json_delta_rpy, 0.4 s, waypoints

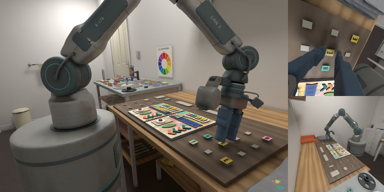R 502 -181 52, -26 -8 -96, -92 -28 28, 31. Camera 186 -606 319, 17 96 -23, 98 -19 -7

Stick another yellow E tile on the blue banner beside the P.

{"arm": {"position": {"x": 0.6, "y": 1.5, "z": -20.0}, "rotation": {"roll": -0.4, "pitch": 0.4, "yaw": 0.5}}}
